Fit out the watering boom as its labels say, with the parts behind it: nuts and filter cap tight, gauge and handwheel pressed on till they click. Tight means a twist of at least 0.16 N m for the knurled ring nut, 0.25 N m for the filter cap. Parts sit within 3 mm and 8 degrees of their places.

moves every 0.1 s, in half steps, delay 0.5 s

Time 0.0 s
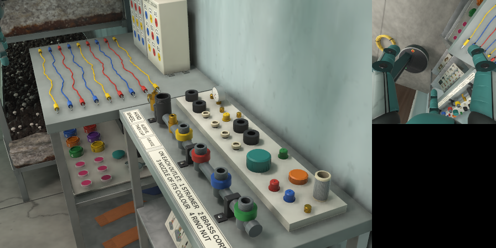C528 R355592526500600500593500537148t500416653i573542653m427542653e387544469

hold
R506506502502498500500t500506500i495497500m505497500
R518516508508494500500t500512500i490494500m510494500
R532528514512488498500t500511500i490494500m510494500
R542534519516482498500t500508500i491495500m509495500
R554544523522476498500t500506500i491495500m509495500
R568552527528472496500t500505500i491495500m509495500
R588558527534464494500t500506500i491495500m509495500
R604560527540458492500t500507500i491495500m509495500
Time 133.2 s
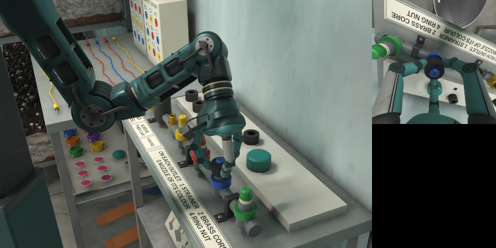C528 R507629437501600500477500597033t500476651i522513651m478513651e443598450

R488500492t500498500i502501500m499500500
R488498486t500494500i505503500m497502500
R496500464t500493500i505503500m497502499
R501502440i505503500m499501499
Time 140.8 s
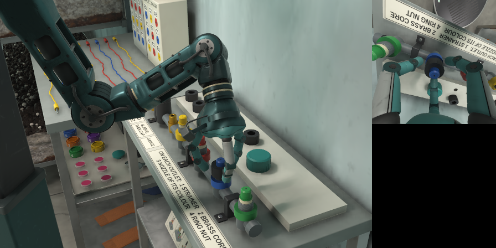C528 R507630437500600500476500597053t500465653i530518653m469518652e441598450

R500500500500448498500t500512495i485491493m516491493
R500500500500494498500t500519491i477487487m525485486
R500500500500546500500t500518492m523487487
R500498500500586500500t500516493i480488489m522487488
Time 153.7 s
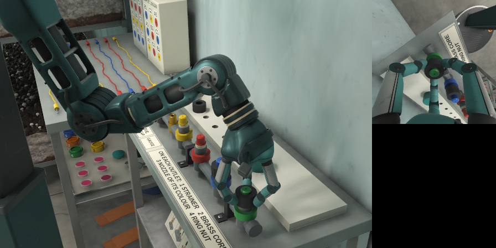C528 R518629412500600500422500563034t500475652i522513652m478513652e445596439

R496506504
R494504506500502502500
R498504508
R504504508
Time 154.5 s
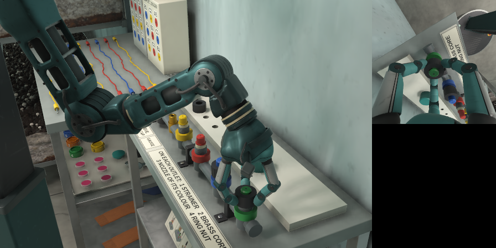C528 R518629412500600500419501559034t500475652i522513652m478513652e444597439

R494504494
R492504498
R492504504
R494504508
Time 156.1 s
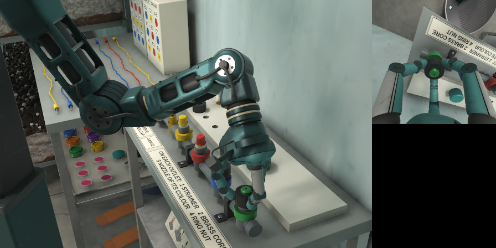C528 R518629411501600500480500598034t500475651i522513652m478513652e452593440

R500500500500468500500
R498500500500468500500
R498500500500466500500
R498498500500462500500
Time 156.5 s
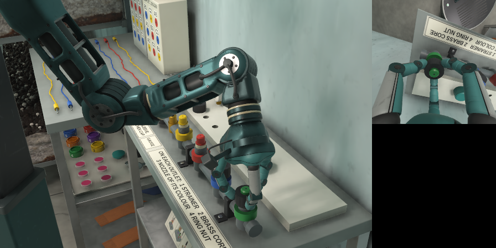C528 R518629411500600500480500598034t500475651i522513652m478513652e452593440

R498498500500442500500
R498498500500424500500
R498496500500436498500
R500494500500462498500
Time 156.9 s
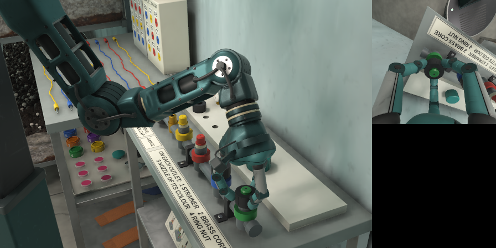C528 R518629411500600500461500592034t500475651i522513652m478513652e450594440

R500496500500480500500
R500498500500490500500
R500504500500498500500
R498510500500506500500
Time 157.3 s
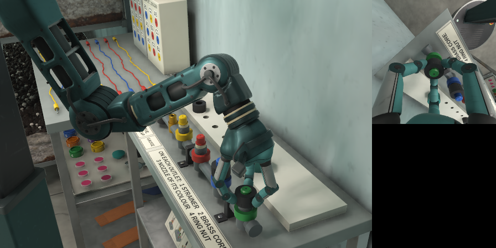C528 R517629411500600500426500567034t500475651i522513652m478513652e446596439

R496508504
R494504506
R498504506
R502504506
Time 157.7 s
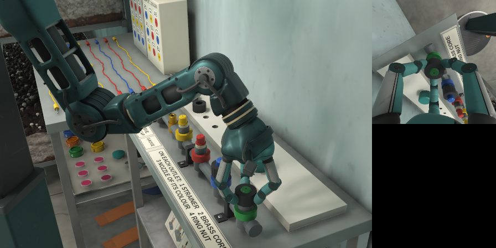C528 R517628411500600500418500557034t500475651i522513652m478513652e445597439

R506502502
R506502498
R502504494
R498504492
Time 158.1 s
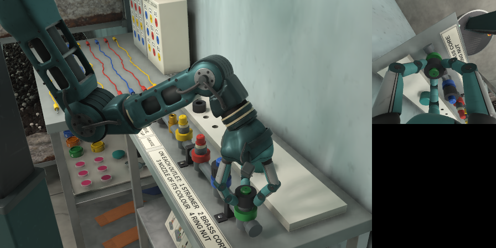C528 R517629412501600500419501559034t500475651i522513652m478513652e444597439

R494502494t500517493m522487488
R492502498
R492504502
R494504506
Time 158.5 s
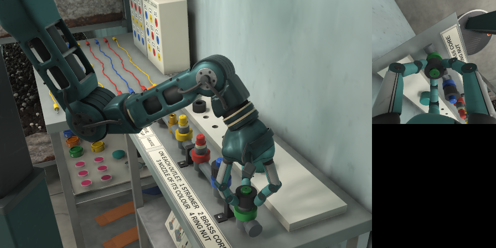C528 R518629411500600500419500559034t500475651i522513652m478513652e445596439

R496502504502506502500t500517493i479488489m521488489
R500504500502518502500
R500504500500550502500
R498504502500580500500
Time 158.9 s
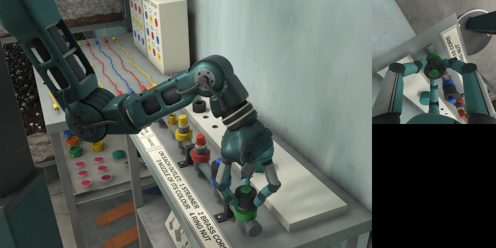C528 R517629411501600500419501559034t500475652i522513652m478513652e444597439

R498504500500598500500
R498504500500596502500t500516494i480489490
R498502500500562502500
hold
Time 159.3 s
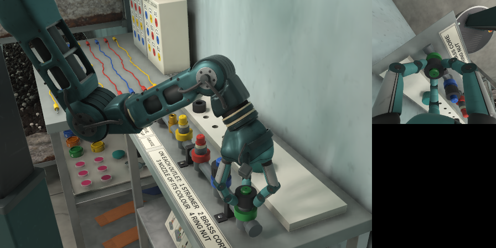C528 R517629411500600500429500571034t500475652i522513652m478513652e446596439

R498502500500506500500t500515494i480489490m519488490
Ri481490491m519489490
Rt500514494m518489491
R500502500t500511496i486492494m514492494
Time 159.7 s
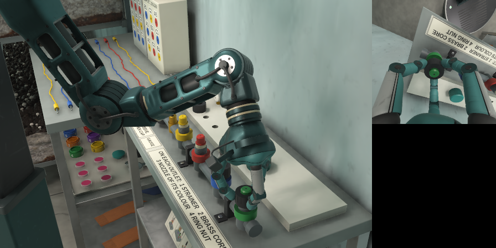C528 R517629411501600500480500598034t500475652i522513652m478513652e452593440

R502502500t500504499i495497498m505497498
R504502498t500499500i501500500m499500500
R506502498t500499500
R510502496t500498500i501500500m499501500
R512500496500500500500t500498500i501500500m498501500
R518498498t500494500i503502500m495503500
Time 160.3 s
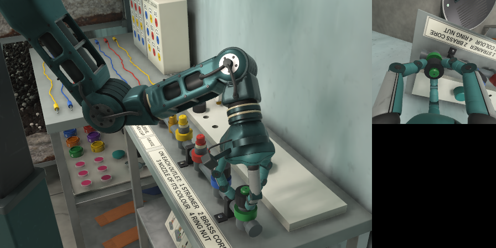C528 R517629411501600500483500599034t500475652i522513652m478513652e453593440

R534498514t500493500i504502499m495503500
R554500529i502501499m496503500
R574502513t500497500
R580500477
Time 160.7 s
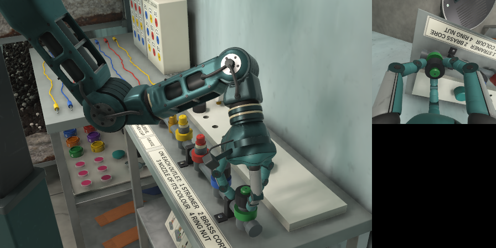C528 R518630411500600500483500599040t500473652i526515653m476514652e454592440

R545498433i493496498
R491498410i492496498
R435504435i497498500
R412506491i503502502
